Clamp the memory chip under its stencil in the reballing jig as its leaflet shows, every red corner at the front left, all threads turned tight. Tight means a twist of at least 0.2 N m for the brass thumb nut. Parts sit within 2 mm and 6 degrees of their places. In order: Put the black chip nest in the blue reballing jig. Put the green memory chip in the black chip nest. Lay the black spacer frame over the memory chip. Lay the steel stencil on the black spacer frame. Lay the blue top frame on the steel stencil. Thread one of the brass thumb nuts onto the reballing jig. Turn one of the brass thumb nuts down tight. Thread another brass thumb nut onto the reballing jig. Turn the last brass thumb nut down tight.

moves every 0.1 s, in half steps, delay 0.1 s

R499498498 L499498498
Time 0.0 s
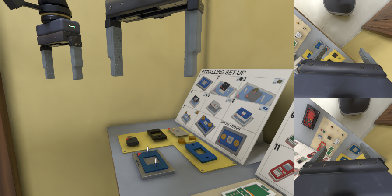C510 R502504311500600500415500552110e489420237 L447506355500600500414500552110e381421323

B503502497
B512508489
R498500501 B524516478
B535524468
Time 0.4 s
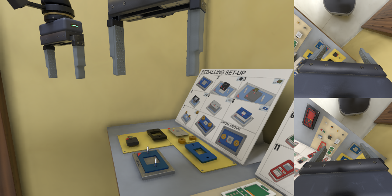C510 R503503313500600500416500555110e489420241 L450506359500600500416500555110e383421330

B543529460
B549533455
B553535451
B551533453
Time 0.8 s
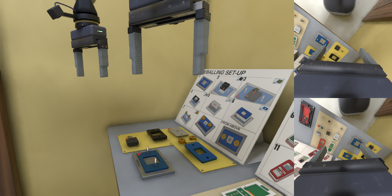C510 R510504325500600500424500565110e486420254 L463506378500600500424500565110e393421356

B547531457
L497498494 B541528462
B531521471
B520513481
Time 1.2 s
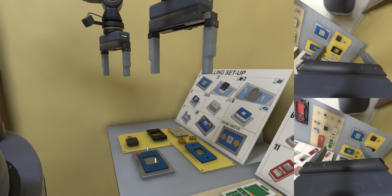C510 R517504334500600500432500573110e485420266 L476507392500600500431500573110e404421377

hold
hold
hold
hold
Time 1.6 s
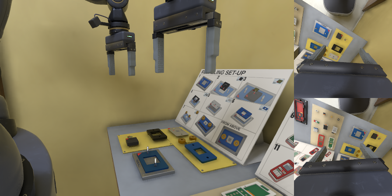C510 R518503334500600500433500574110e485420267 L478506392500600500432500574110e405421380

hold
hold
hold
L499500499500498500460
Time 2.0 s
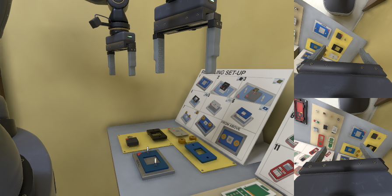C510 R518504335500600500433500574110e486420267 L478506393500600500432500574110e405421380

R500498492 L501512499500486500460
R504500484 L506530497500470500460
R508500467 L511558494500440500500
R512500454 L517584491501414499500
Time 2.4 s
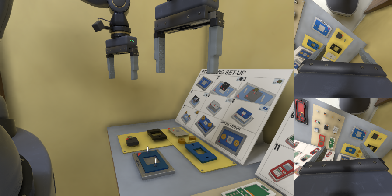C510 R519504331500600500433500574110e484420265 L479513392500600500417500556095e410422379

R516498441 L521608489501394499460
R518498435 L522618491501392499472
R520498431 L518626492501406499500
R520498431 L514626494500432497500
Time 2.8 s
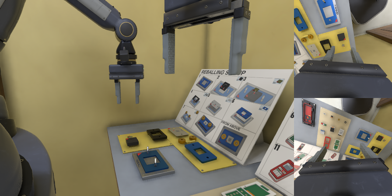C510 R523504318500600500433500574110e479419259 L484537390499600500401499487052e427428376

R518498430 L506614497500462497500
R518498433 L500596500
R517500440 L497568500500496500500
R515500448 L499540499
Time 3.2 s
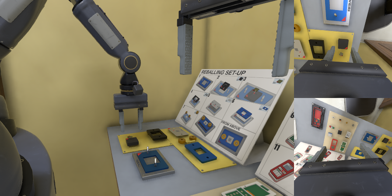C510 R528504304500600500433499574110e473419254 L485558390499600500405500470052e440437377

R508498461 L500518500
R503498476 L499506501
hold
hold
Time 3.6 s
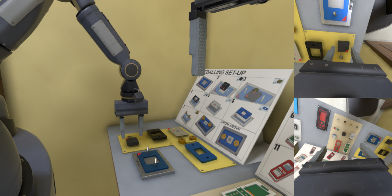C510 R529504299500600500433500574110e471419253 L485561390500600500405500469052e441438377

hold
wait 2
R496496499 L496498499
hold
hold
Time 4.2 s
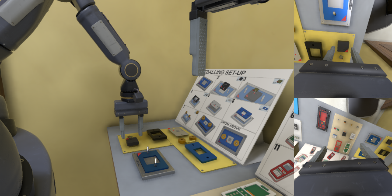C510 R529503299500600500433500574110e471419253 L485561390500600500405500469052e441438377

hold
L497506500
L496514499
L497520497
L499518499500500497500
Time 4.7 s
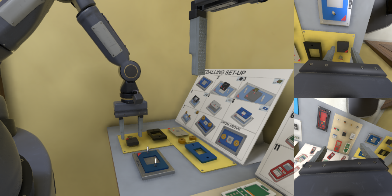C510 R529503299500600500433500574110e471419253 L485563390499600500405500469052e443440377

L499514499
L497508500500500500484
hold
hold
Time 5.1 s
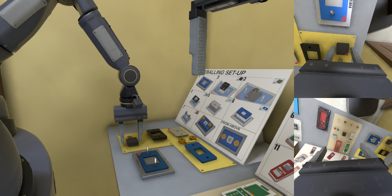C510 R529503299500600500433500574110e471419253 L485565390500600500405500469052e444441378

hold
hold
hold
hold
hold
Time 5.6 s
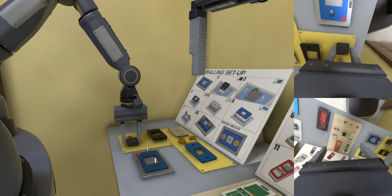C510 R529503299500600500433500574110e471419253 L485565390500600500405500469040e444441378

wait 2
L499488499500500500495
L498476496
R497498500 L505460486
L516454471
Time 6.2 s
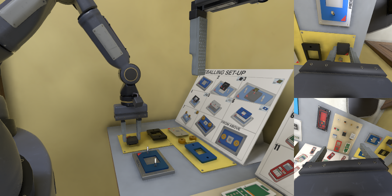C510 R529503299500600500433500574110e471419253 L485562389500600500405500469040e442438376

L530464446
L542480427
L550492413
L551498409
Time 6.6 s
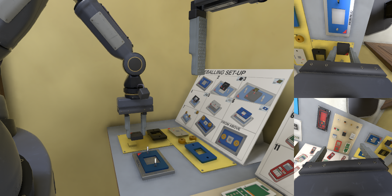C510 R529503299500600500433500574110e471419253 L492556377500600500405500469040e444437367

L545500419
L533500441500498497500
R496498502 L518506465
L506514484
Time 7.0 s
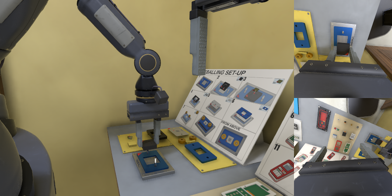C510 R529503299500600500433500574110e471419253 L501556362500600500405500469040e449440358

L501522499
L499528501
L497524500
L497516500
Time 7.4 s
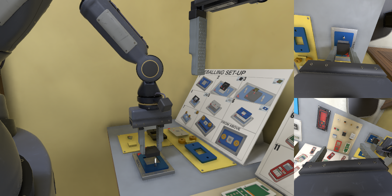C510 R529503299500600500433500574110e471419253 L502561361500600500405500469040e451443358

hold
hold
hold
hold
hold
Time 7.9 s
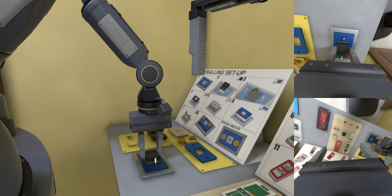C510 R529503299500600500433500574110e471419253 L502563361501600500405501469040e452444358

L500502500
L500506500497500500500
L497508500
L497508500
L497508500
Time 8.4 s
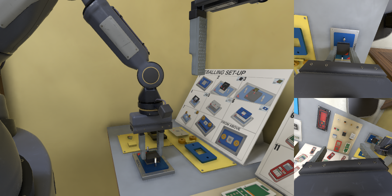C510 R529503299500600500433500574110e471419253 L502564361500600499405500469040e453445359

L497506500
L497504500
hold
hold
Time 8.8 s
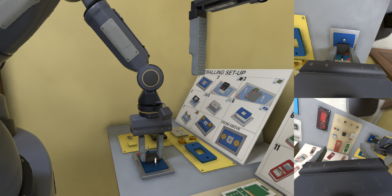C510 R529503299500600500433500574110e471419253 L502566361500600499405500469040e453446359

hold
L497498500500500500510
L497498500500500500509
hold
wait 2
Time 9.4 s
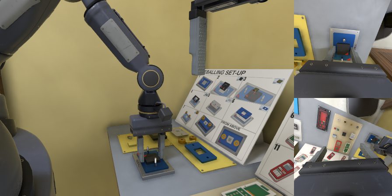C510 R529503299500600500433500574110e471419253 L502566361500600499405500469049e453446359

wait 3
L499486499
L497472500
L495462506500502500500
L489460517500506500476
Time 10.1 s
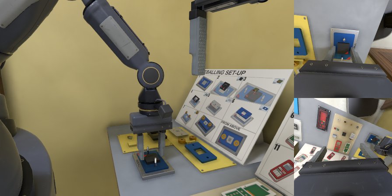C510 R529503299500600500433500574110e471419253 L502562361500600499405500469049e451443359

L479470541500512500500
L466486564501520499500e474484555
L452498591500528500500e471488573
L443498610500534500500e463490582
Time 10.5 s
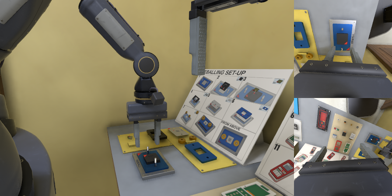C510 R529503299500600500433500574110e471419253 L497558371500600499402500480039e445439369

L440500613501536501500e458494581
L441502609503534500500e458498578
L452510591500528500500e469506564
L465518568500520500500e484512547
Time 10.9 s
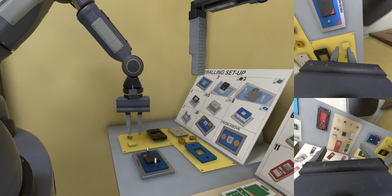C510 R529503299500600500433500574110e471419253 L485558394500600500400500504025e437438385

L479518541501512501500
L491512516
L496508504500502500500
L497504500
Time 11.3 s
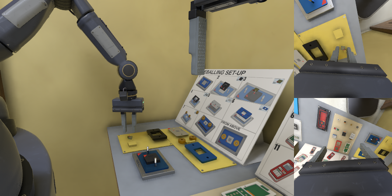C510 R529503299500600500433500574110e471419253 L482562401500600500401500512025e436440389

hold
hold
hold
L499506499501506499500
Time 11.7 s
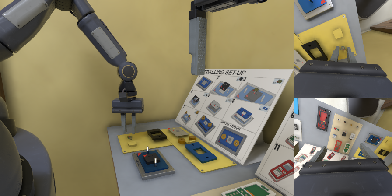C510 R529503299500600500433500574110e471419253 L482562401500600500401500512025e436440389

L499514499501510499500
L499524499500510500500
L500530500500508500500
L500524500
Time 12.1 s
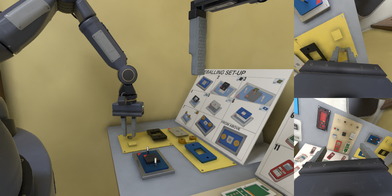C510 R529503299500600500433500574110e471419253 L482567401500600500402500519025e439443390

L499514499500500500487
hold
L497500500500500500500
hold
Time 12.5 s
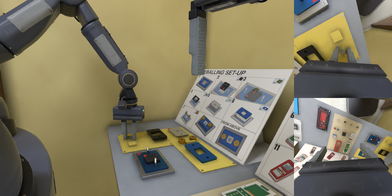C510 R529503299500600500433500574110e471419253 L482569401500600500402500519018e440445390

hold
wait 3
L497498494
L497498492
L497498489
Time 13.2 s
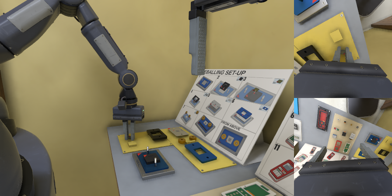C510 R529503299500600500433500574110e471419253 L482569401500600500402500519014e440444390

L495498490500500500508
hold
hold
L499500499
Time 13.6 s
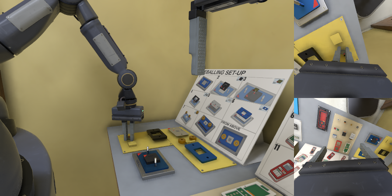C510 R529503299500600500433500574110e471419253 L481568399500600500402500519014e440444389

hold
hold
L499498501
L499498504
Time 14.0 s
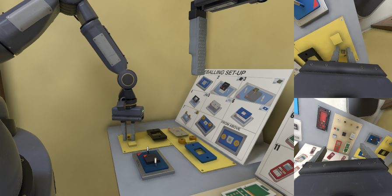C510 R529503299500600500433500574110e471419253 L481569399500600500402500519022e440444389

L499498507
L500498508
L500500508
hold
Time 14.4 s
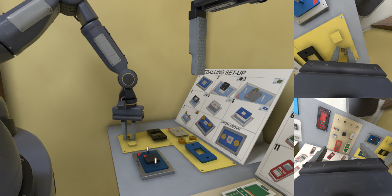C510 R529503299500600500433500574110e471419253 L482568401500600500402500519022e440444390

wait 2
L499500501
L499502501501500499490
hold
L497500500500500500500
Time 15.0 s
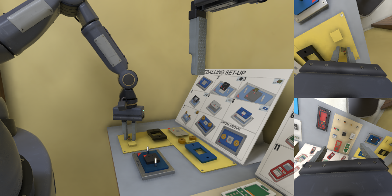C510 R529503299500600500433500574110e471419253 L482569401500600501402500519022e440445390

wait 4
L499502499500500500497
hold
hold
L499490499
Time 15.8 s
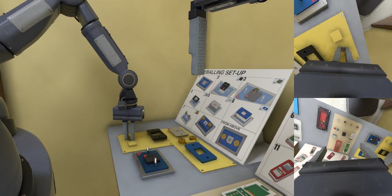C510 R529503299500600500433500574110e471419253 L482569401500600500402500519015e440445390

L498474496
L508454483500494500500
L517444464500486500500
L530454438500478500500
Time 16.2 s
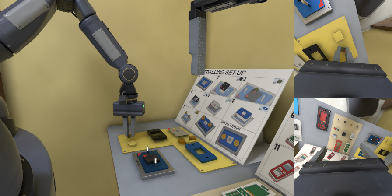C510 R529503299500600500433500574110e471419253 L484561398500600500401500515015e438440386

L540474415500470500500
L549490396500462500500
L554496387500458500500
L550498392500462500500
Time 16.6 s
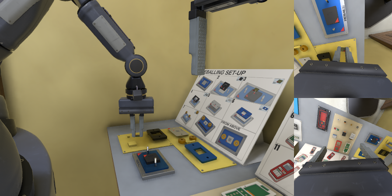C510 R529503299500600500433500574110e471419253 L494558378499600500401499489015e444439371

L545500403500466497500
L534502431500474497500
L522506455500482500500
L509516478
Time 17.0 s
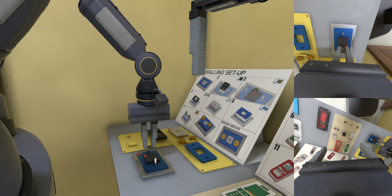C510 R529503299500600500433500574110e471419253 L502558362500600501405500470015e450441358

L502524491499498499500
L499522499
L496516502
L497506500
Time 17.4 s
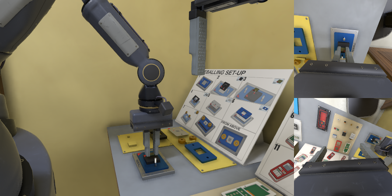C510 R529503299500600500433500574110e471419253 L502563361500600500405500469015e452444358

hold
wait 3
L497502500
L497506500
L497506500
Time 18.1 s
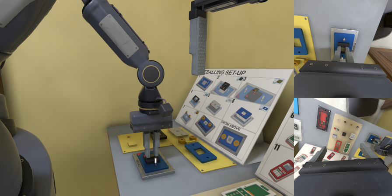C510 R529503299500600500433500574110e471419253 L502563361500600500405500469015e452444358

hold
L497502500
L497504500
hold
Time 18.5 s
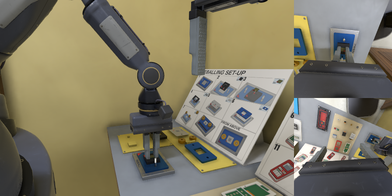C510 R529503299500600500433500574110e471419253 L502564361500600500405500469015e453445358

hold
L499502499500500500508
hold
hold
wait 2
